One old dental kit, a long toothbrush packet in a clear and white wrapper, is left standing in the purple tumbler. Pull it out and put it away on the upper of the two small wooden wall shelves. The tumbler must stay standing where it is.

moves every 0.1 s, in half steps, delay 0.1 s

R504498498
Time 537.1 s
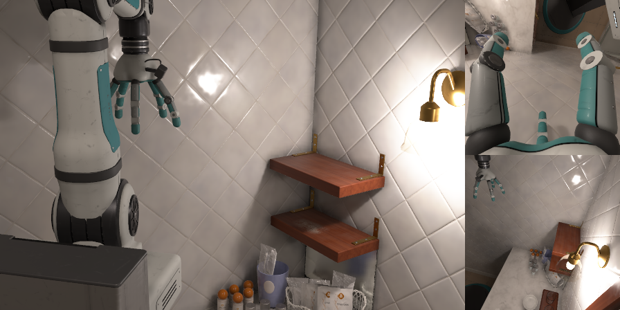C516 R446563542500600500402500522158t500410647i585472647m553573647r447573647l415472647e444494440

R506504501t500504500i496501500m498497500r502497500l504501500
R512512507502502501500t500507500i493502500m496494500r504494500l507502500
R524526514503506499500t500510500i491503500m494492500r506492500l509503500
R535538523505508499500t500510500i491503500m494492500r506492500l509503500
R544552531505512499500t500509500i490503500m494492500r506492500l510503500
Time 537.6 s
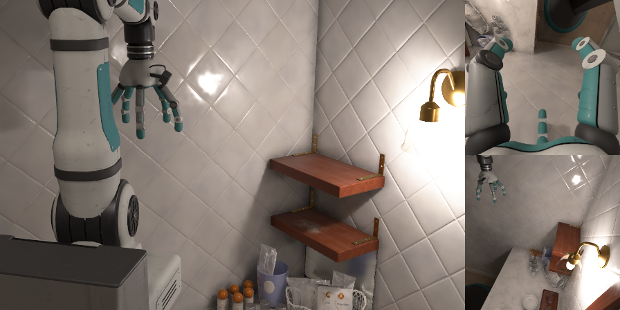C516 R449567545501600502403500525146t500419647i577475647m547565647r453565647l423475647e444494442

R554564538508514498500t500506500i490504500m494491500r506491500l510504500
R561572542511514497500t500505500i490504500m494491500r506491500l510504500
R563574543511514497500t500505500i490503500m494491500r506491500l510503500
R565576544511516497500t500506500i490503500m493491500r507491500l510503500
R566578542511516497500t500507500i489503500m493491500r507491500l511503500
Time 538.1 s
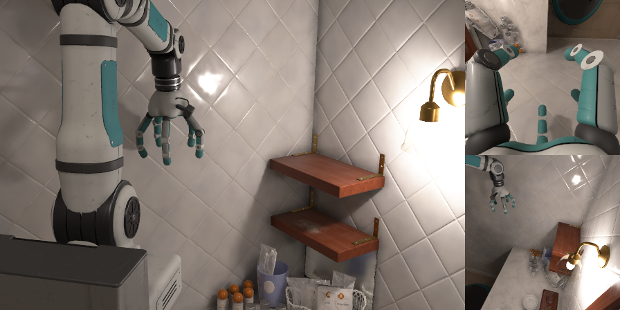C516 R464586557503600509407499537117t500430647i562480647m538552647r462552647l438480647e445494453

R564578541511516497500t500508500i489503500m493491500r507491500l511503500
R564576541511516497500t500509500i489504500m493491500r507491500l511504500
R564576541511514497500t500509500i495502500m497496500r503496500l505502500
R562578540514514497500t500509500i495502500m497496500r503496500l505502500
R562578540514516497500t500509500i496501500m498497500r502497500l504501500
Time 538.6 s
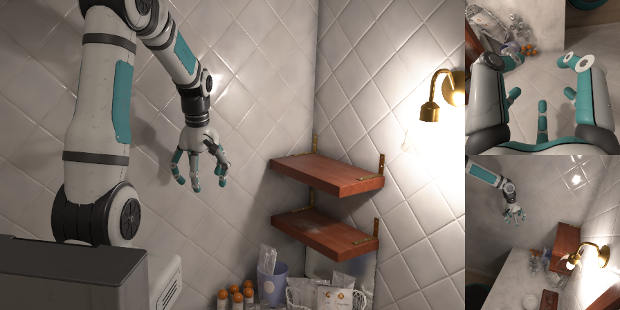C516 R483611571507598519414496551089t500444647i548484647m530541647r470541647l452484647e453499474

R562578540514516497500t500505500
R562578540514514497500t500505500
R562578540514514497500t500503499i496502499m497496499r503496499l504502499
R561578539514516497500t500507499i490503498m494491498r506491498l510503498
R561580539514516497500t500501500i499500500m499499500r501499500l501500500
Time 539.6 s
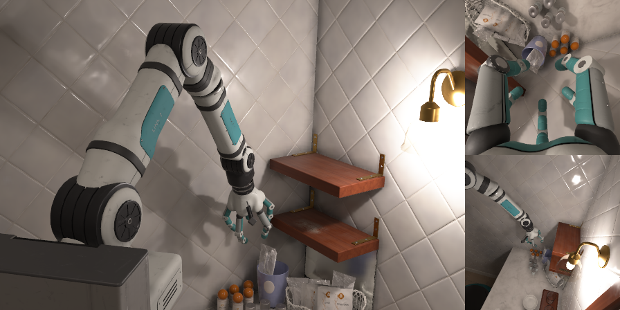C516 R516656595519590539431484571078t500454646i545485646m528538646r472538646l455485646e474525507

R539558533513510498500
R528542524510508499500
R518528516508506498500
R508514510
R502504501
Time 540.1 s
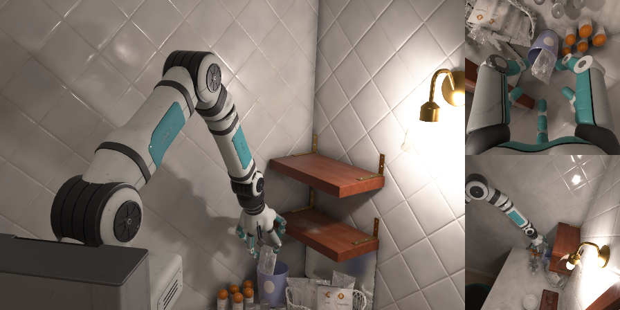C516 R523667602523587544436479574078t500453646i545485646m528538646r472538646l455485646e479535514

hold
hold
R501498498
hold
R500500500t500502500i499501500m499499500r501499500l501500500
R501506503t500505500i496501500m497496500r503496500l504501500
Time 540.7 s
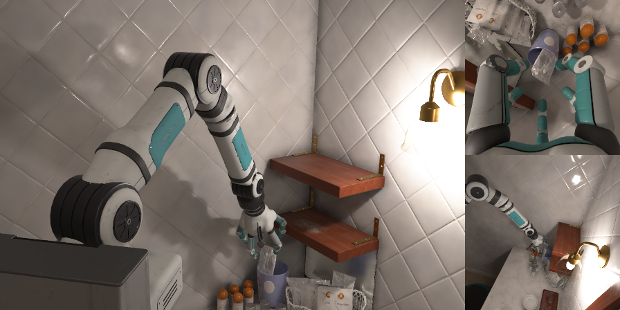C516 R524667602523587545436479574078t500453646i545486646m528538646r472538646l455485646e479536514

R504514505
R508522510t500505500i496501500m497496500r503496500l504502500
R509526512t500505500i496501500m497496500r503496500l504502500
R508528514t500505500i496501500l504501500
R508528514t500505500i496501500m497497500r502496500l504501500
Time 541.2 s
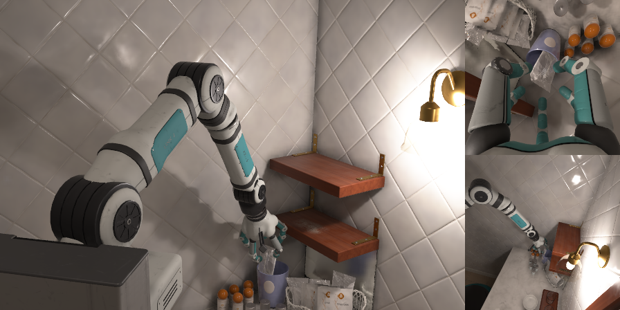C516 R525673605523587544436479574064t500460646i539487646m524533646r476533646l461487646e480541516

R509528512t500504500i496501500m497497500r502496500l504501500
R507528511t500504500i496502500m498496500r502497500l504501500
R506522509t500504500i496502500m498496500r503497500l504501500
R505514508t500504500i496502500m498496500r503497500l504501500
R503506502t500504500i496501500m497497500r503497500l504501500
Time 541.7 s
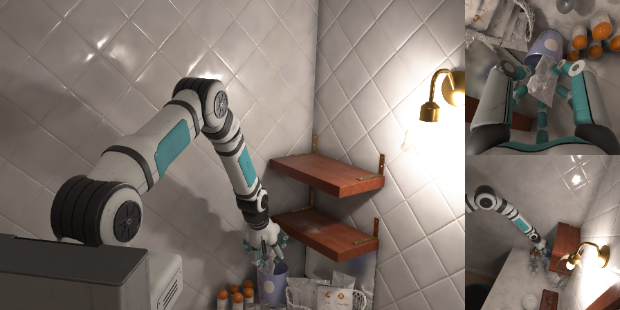C516 R527680609523587544436479574052t500467646i534489646m520528646r479528646l466489646e482549520

Rt500504500i496501500m497497500r502497500l504501500
R499498497t500504500i496501500m497497500r502496500l504502500
Rt500504500i496501500m498496500r502496500l504502500
Rt500504500i496501500m498496500r503497500l504502500
Rt500504500i496501500m498496500r503497500l504501500
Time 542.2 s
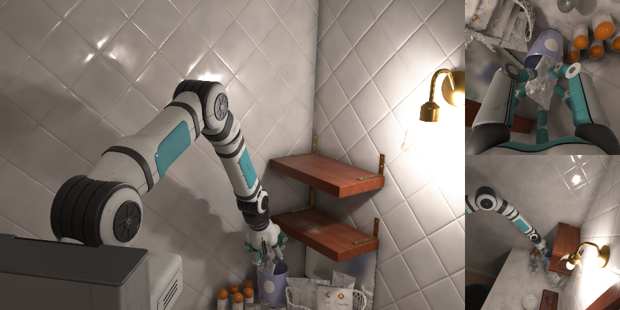C516 R527681609523587545436479574040t500473646i528491646m517523646r483523646l472491646e482550520

Rt500504500i496501500m497496500r503497500l504501500
R499496497t500504500i496501500r502496500l504501500
Rt500504500i496502500m497496500r502496500l504501500
R499496497t500504500i496502500m497496500r503496500l504501500
Rt500505500i496502500m497496500r503496500l504501500
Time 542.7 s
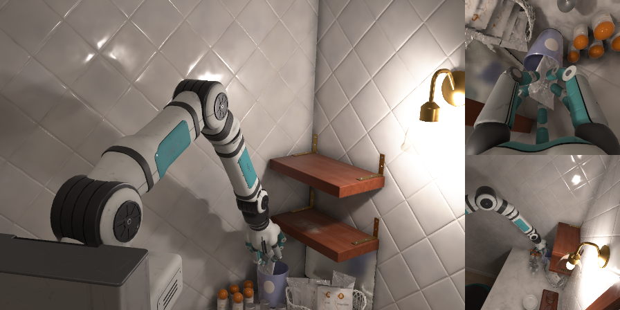C516 R527681609523587545436479574028t500479646i523493646m513518647r486519647l477493646e482550520

R501496498t500505500i496501500m497496500r503496500l505501500
Rt500505500i495501500m497496500r503496500l505502500
R499496497t500505500i495501500m497496500r503496500l505502500
R499496497t500505500i495501500m496495500r503495500l505502500
R499496497t500506500i495502500m496495500r504495500l505502500
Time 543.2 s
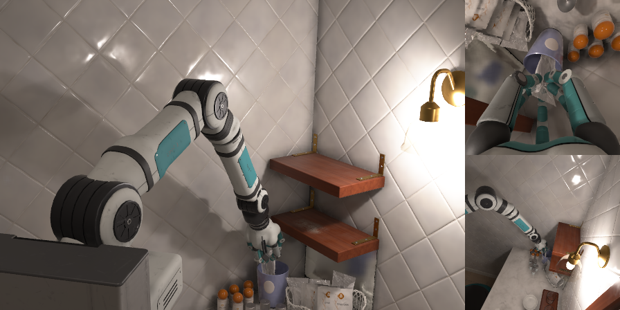C516 R527680609523587544436479574015t500486647i516495647m509512647r490513647l484495647e482550520

Rt500506499i495502500m496495499r504495499l506501499
Rt500507499i495502500m495494499r505494499l507501499
Rt500507499i494502500m494493501r505494499l507501499
Rt500503498i494502499m493493500r507493500l508501499
Ri491503501m492491498r508491499l510501500
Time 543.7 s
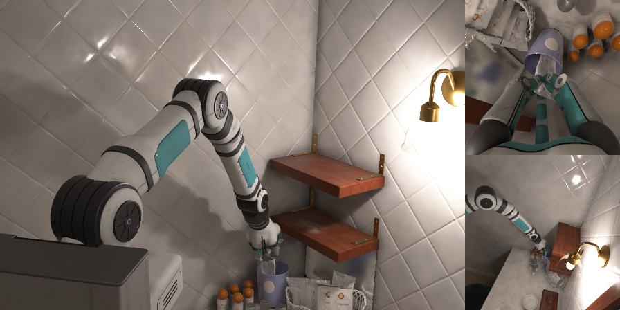C516 R527680609523587544436479574008t500489649i512496649m508509652r491510650l485498649e482550520

Ri490503500l510501500
Ri489504497m491491495r506495496l506500496
Rt500505497i491504495m492493495r508492495l511502494
Rt500510495i485506491m487487491r513486491l518504490
Rt500514492i478508486m483481486r518480486l526507486
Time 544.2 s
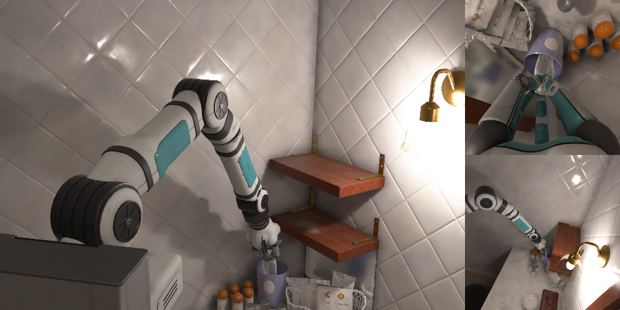C516 R527680609523587545436479574008t500488648i509496651m509507652r491509652l486497651e482550520

R500496496t500517491i475510484m480478483r519477483l529507483
hold
hold
Rt500516490m480478483r519477483
Ri475509484l530506483
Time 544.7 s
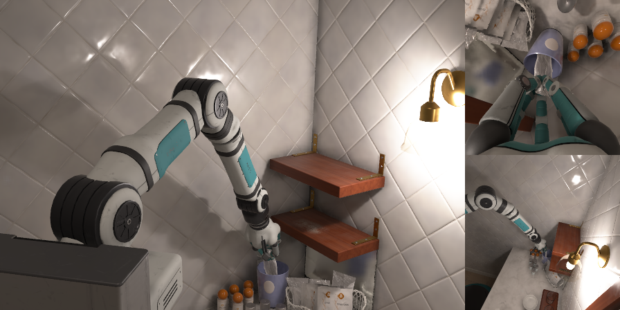C516 R527680609523587545436479574006t500490648i508497650m509507652r491508652l486499651e482549520

hold
hold
hold
hold
R500486496
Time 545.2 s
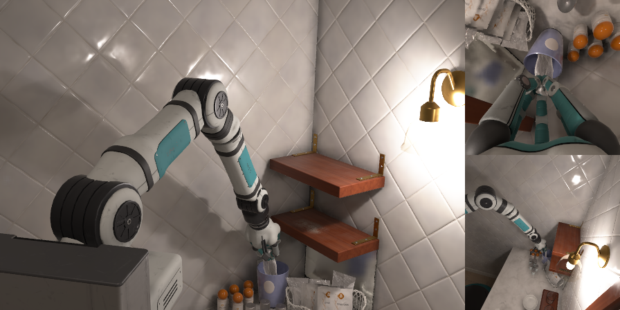C516 R527680609523587545436479574006t500489648i507496650m508507652r492508652l487499652e482549520

R499472495
R495454492
R495442490
R495428490
R493420489
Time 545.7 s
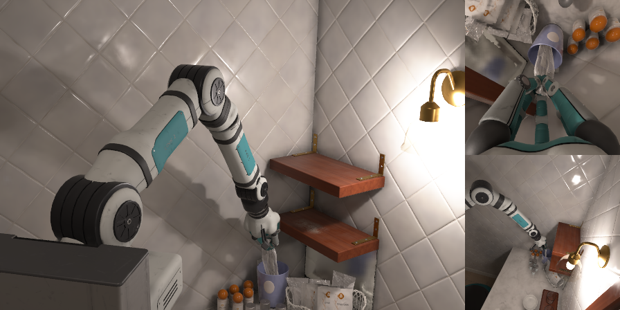C516 R526667607523587545436479574006t500490648i507496650m508506652r491508652l487499652e480539516

R490416489
R491420488
R495426490
R495436492
R497454493
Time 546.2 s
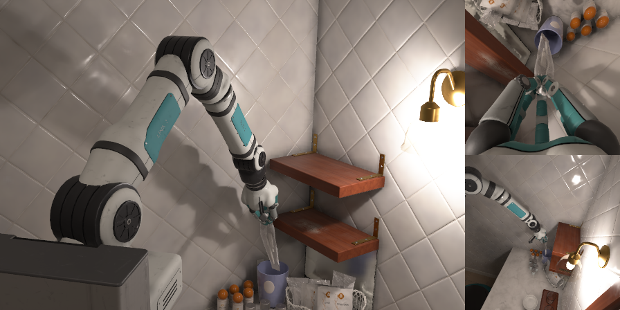C516 R524648605523586545436479574006t500490647i507496650m508506652r492509652l487499652e476527509

R499470495
R499484497
R499494497
hold
hold
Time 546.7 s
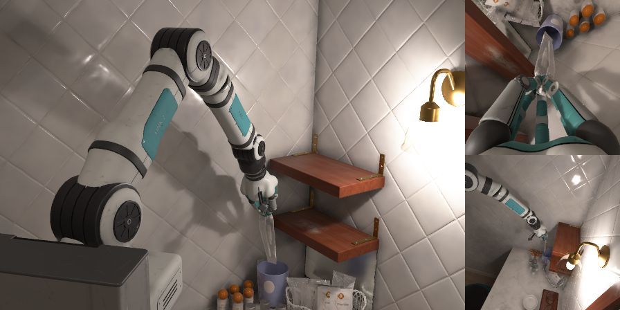C516 R524642604523587544436479574006t500490647i507496650m508506652r492509652l487499652e474523506

hold
hold
hold
hold
hold
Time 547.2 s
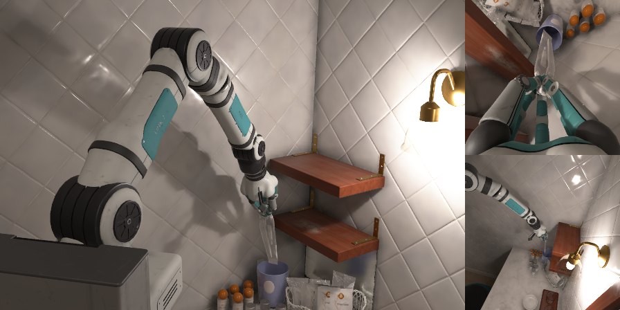C516 R524642604523587544436479574006t500490647i507497650m508507652r492509652l487499652e474523506

hold
hold
hold
hold
hold
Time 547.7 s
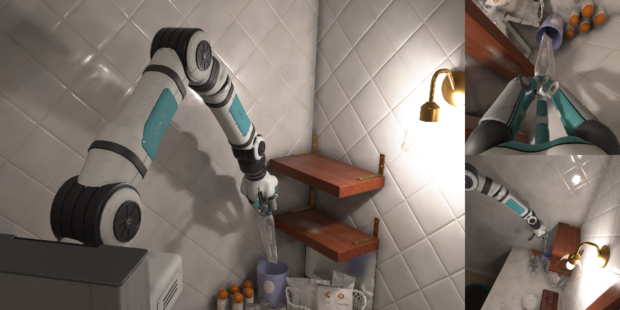C516 R524642604523587544436479574006t500490647i507496650m509507652r492509652l487500652e474523506

hold
hold
hold
hold
Rr519475482
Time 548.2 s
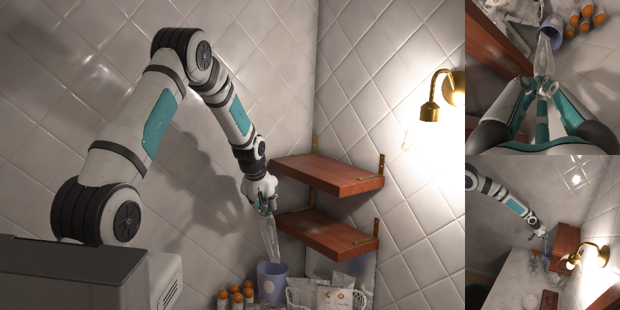C516 R524642604523587544436479574006t500490647i507496650m509506652r492510652l487500651e474523506

hold
hold
hold
hold
hold
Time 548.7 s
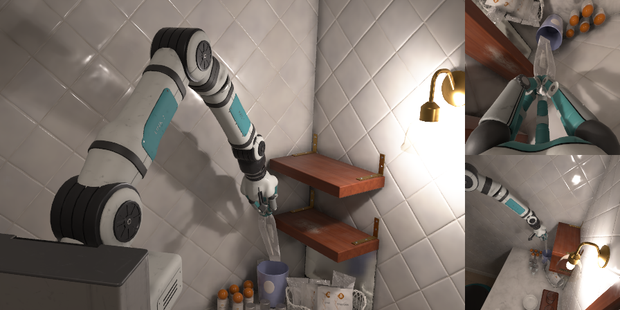C516 R524642604523587544436479574006t500490647i507496650m509506652r493510652l488500651e474523506

hold
hold
hold
hold
hold
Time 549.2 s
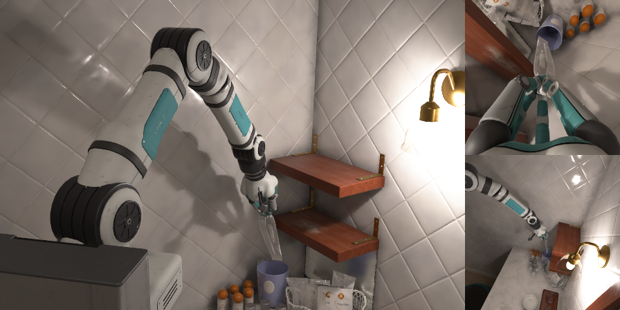C516 R524642604523587544436479574006t500490647i507496650m509506652r493510652l487500651e474523506

hold
hold
hold
hold
R498484496501496498500
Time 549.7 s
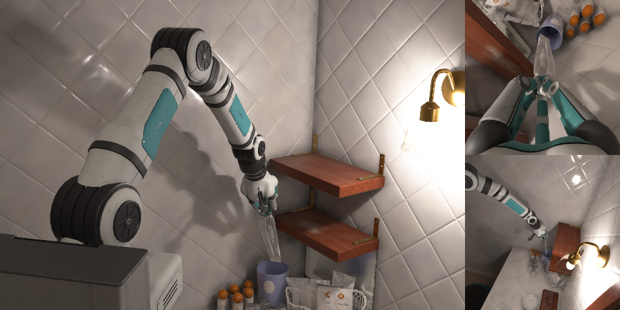C516 R524642604523587544436479574006t500490647i507496650m509506652r493510652l487500651e474523506

R494468494502492497500
R490452489500486496500
R489440487501480494500
R488422486502474492500
R484410483503470490500
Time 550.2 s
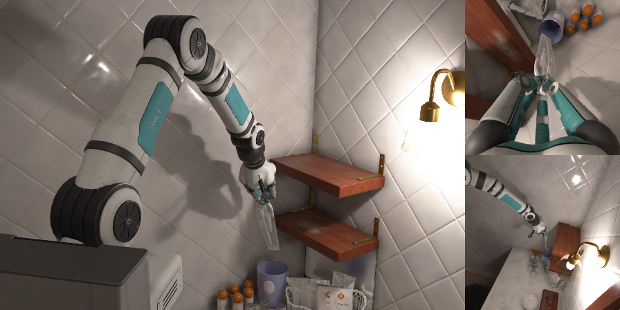C516 R522631603520585548426481564006t500490647i507496650m509506652r492510652l487500651e472517500

R484400483504466489500
R484398483504464489500
R486400485504464489500
R488398486504464489500
R489396487504464489500
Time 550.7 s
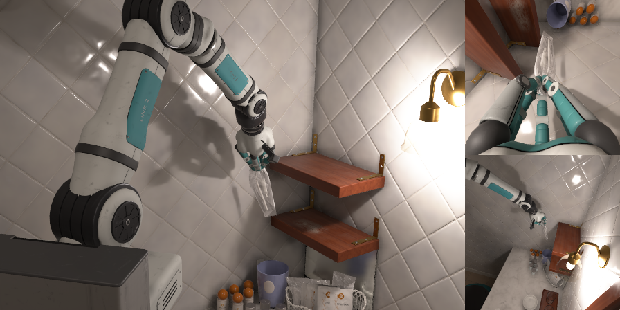C516 R517603599512581557408488536006t500491647i507497650m509507652r492510652l487500652e466506486

R491394488504464489500
R495392492503466488500
R499392497502466489500
R512394507502468492500
R526404518502472492500
